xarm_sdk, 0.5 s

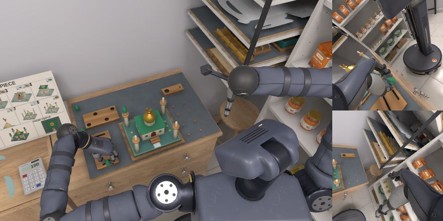R 330 0 444, 0 0 -100, 87 -50 0, 96, tips 15 -12 123, 21 106 124, 4 106 125, -13 107 122, -28 104 102. L 284 454 120, -1 -5 -100, -2 100 -5, 13, tips 14 -30 124, 24 -58 125, 6 -58 125, -9 -41 57, -21 -40 52. Base. Camera -198 250 1077, 61 -4 -79, -3 -100 2
right.set_servo_cartesian([330.1, 0.1, 443.6, 179.8, 0.0, 60.1])
right.set_gripper_position(850)
right.move_thumb(14.9, -12.0, 123.1)
right.move_index(21.1, 105.7, 124.2)
right.move_middle(4.0, 106.3, 125.3)
right.move_ring(-12.5, 106.7, 121.6)
right.move_little(-28.2, 104.4, 102.2)
left.set_servo_cartesian([283.7, 453.8, 120.0, -177.3, -0.4, -178.7])
left.set_gripper_position(115)
left.move_thumb(14.3, -30.3, 124.1)
left.move_index(24.0, -58.5, 125.4)
left.move_middle(5.7, -58.3, 124.9)
left.move_ring(-9.5, -41.0, 57.0)
left.move_little(-21.3, -40.5, 51.7)
base.move(0.0, 0.0, 0.0)

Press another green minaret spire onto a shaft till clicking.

right.set_servo_cartesian([330.2, 0.0, 443.6, 179.8, 0.0, 60.1])
left.set_servo_cartesian([319.1, 388.3, 168.7, -176.8, -0.2, -157.4])
left.set_gripper_position(1)
left.move_thumb(17.2, -48.3, 118.1)
left.move_index(22.2, -48.7, 121.7)
left.move_middle(5.3, -50.9, 121.2)
left.move_ring(-10.2, -43.6, 55.5)
left.move_little(-21.2, -41.3, 51.1)
base.move(0.0, -0.1, 0.0)
